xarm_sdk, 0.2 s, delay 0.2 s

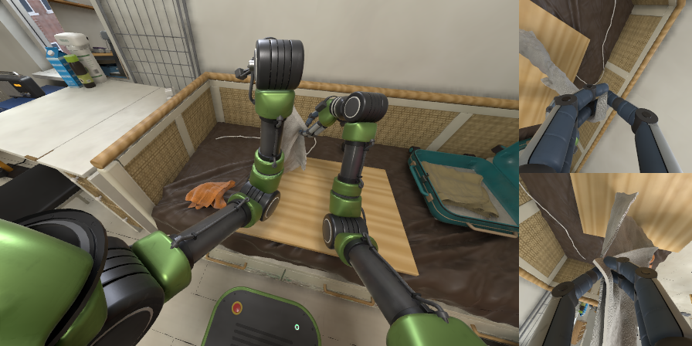R 686 -13 344, 22 52 -83, -94 -10 -32, 0, tips 0 -7 146, 12 6 147, -12 7 148. L 639 115 508, 69 9 -72, 65 36 67, 0, tips 0 5 146, 12 -4 147, -12 -5 146. Base. Head 14 48. Camera 111 19 719, 65 16 -74, 24 -97 0
right.set_servo_cartesian([686.4, -13.5, 343.8, -159.0, 27.6, -73.9])
right.set_gripper_position(0)
right.move_thumb(0.0, -6.7, 146.2)
right.move_index(11.5, 5.8, 147.1)
right.move_middle(-11.5, 7.4, 147.8)
left.set_servo_cartesian([638.6, 114.6, 507.6, 137.2, 11.0, 109.1])
left.set_gripper_position(0)
left.move_thumb(0.0, 4.7, 145.6)
left.move_index(11.5, -4.2, 147.1)
left.move_middle(-11.5, -4.7, 146.4)
base.move(0.0, 0.0, 0.0)
head.move(13.9, 47.9)

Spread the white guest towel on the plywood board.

right.set_servo_cartesian([666.6, -64.3, 380.4, -151.8, 26.7, -83.1])
right.move_thumb(0.0, 23.8, 126.2)
right.move_index(11.5, -18.0, 134.1)
right.move_middle(-11.5, -18.5, 133.5)
left.set_servo_cartesian([626.7, 112.0, 512.6, 136.1, 13.6, 108.5])
left.move_thumb(0.0, -25.4, 125.7)
left.move_index(11.5, 19.1, 133.1)
left.move_middle(-11.5, 17.8, 133.6)
base.move(0.1, -0.1, 0.0)
head.move(13.8, 47.9)
